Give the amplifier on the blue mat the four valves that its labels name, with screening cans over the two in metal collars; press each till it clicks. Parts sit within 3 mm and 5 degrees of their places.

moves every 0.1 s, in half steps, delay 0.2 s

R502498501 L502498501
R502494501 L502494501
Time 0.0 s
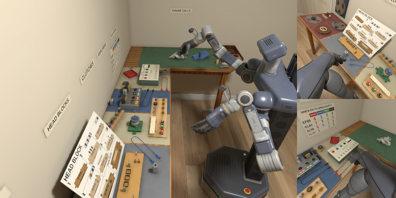C536 R557655596455585472466512593096t515488623i521606624m504606625r487607622l472604602e634660623 L560673442448565555555477580096t515512623i521394624m504394625r487393622l472396602e631690391

R504486502e500488500 L502486501e500486500
R504472500e500474500 L504472500e500474500
R504460500e500462500 L504460500e498462499
R502450501e497456497 L502450501e494454500
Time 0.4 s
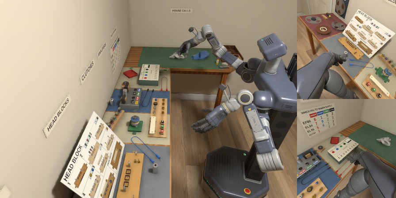C536 R557651596455585472466512593096t515488623i521606624m504606625r487607622l472604602e634657623 L560669442448565555555477580096t515512623i521394624m504394625r487393622l472396602e631686391

R502452501e499456497 L502450501e496452500
R502458501e500460500 L502458501e498458499
R502460501e500462500 L502460501e500462500
R502460501e498462499 L504458502e500460500
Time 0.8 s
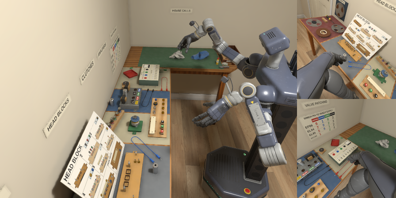C536 R557641596455585472466512593096t515488623i521606624m504606625r487607622l472604602e634647622 L560659442448565555555476580096t515512623i521394624m504394625r487393622l472396602e630677390

R504460500e500462500 L504458502e498460499
R504462500e500464500 L502462501e497464501
R504462502e500464500 L502462501e499464502
R502460501e500462500 L504460502e500460500
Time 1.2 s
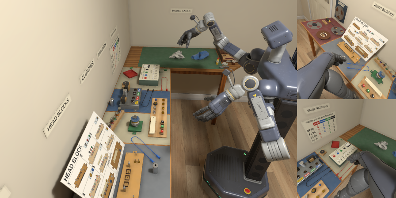C536 R557632595455585472466512593096t515488623i521606624m504606625r487607622l472604602e634638622 L560651442448565555555477580096t515512623i521394624m504394625r487393622l472396602e630668390

R502462501e500462500 L504460500e500462500
R502464501e500464500 L503462499e500464500
R504464502e500466500 L502464501e500466500
R504464502e500466500 L502464501e499466502
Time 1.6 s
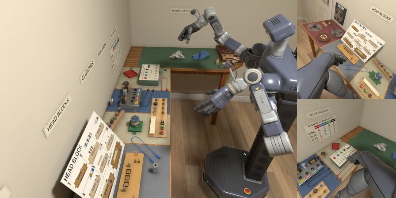C536 R557624595455585472466512593096t515488623i521606624m504606625r487607622l472604602e634630622 L560642442448565555555477580096t515512623i521394624m504394625r487393622l472396602e631660390

R504470502e500470504 L504470502e502470501
R502484501e500482504 L504484502e504482500
Le502494501
hold
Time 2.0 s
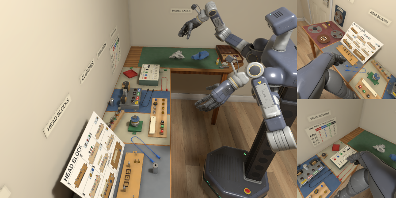C536 R557618596455585472466512593096t515488623i521606624m504606625r487607622l472604602e634624623 L560637442448565555555477580096t515512623i521394624m504394625r487393622l472396602e631653391

hold
hold
R504496500
Re493508497
Re480524492
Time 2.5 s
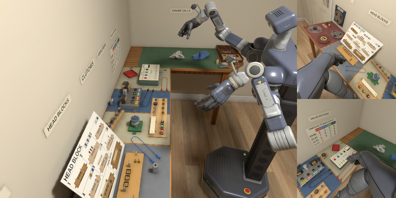C536 R557618596455585472466512593096t515488623i521606624m504606625r487607622l472604602e634624623 L560637442448565555555476580096t515512623i521394624m504394625r487393622l472396602e631654391

Re469534485
Re472528484
hold
hold
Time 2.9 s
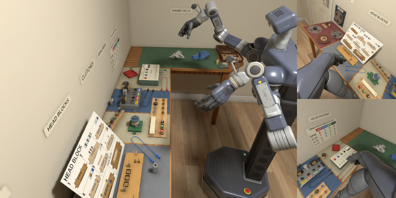C536 R557618596455585472466512593096t515488623i521606624m504606625r487607622l472604602e629629620 L560637442448565555555477580096t515512623i521394624m504394625r487393622l472396602e631654391

hold
B503501502
B509503507
B519507515
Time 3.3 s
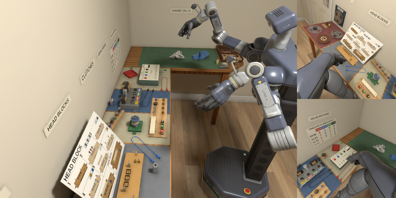C536 R557618595455585472466512593096t515488623i521606624m504606625r487607622l472604602e628629620 L560637442448565555555477580096t515512623i521394624m504394625r487393622l472396602e631654390

B528511522
B536515529
B543517534
B549519539
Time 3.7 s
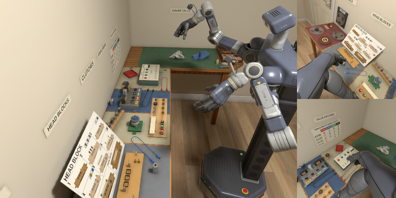C536 R543618589456584470461512591096t515488623i521606624m504606625r487607622l472604602e609629615 L554636436445565552551477583096t515512623i521394624m504394625r487393622l472396602e626653387

B552521542
B554523544
B555523544
B555523544
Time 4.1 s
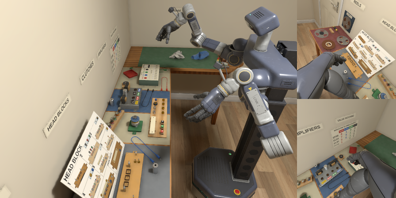C536 R510618569460585465450512586096t515488623i521606624m504606625r487607622l472604602e572629603 L540637419439565545541477588096t515512623i521394624m504394625r487393622l472396602e618653379

R504498500 B553522542
B549520539
B543517535
B536514530
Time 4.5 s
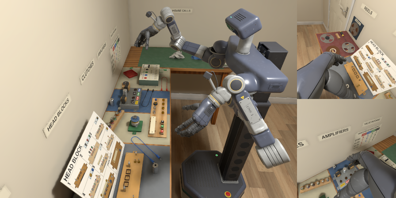C536 R478618543465585460439512578096t515488623i521606624m504606625r487607622l472604602e535629586 L527637398434565537529476593096t515512623i521394624m504394625r487393622l472396602e610654369

B529511523
B521508516
B511504509
hold
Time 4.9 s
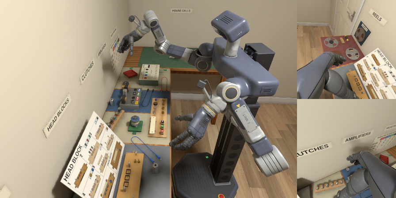C536 R460618525469585457433512573096t515488623i521606624m504606625r487607622l472604602e515629574 L521637384431565531521476595096t515512623i521394624m504394625r487393622l472396602e607654363

hold
hold
hold
hold
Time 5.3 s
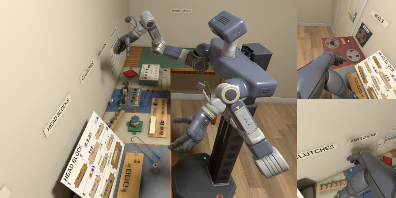C536 R459618523469585457432512572096t515488623i521606624m504606625r487607622l472604602e514629574 L521636383430565530520477595096t515512623i521394624m504394625r487393622l472396602e607653363

hold
hold
hold
hold
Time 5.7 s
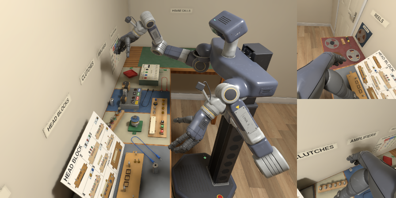C536 R458618523469585457432512572096t515488623i521606624m504606625r487607622l472604602e514629573 L520637383431565531520476595096t515512623i521394624m504394625r487393622l472396602e606653363

Ri499500500m500495500r500499500
Ri497500500m500471496r500482501l500495503
Ri495500500m501447477r501452490l503467506
R502500501m502448460r502438461l507440489
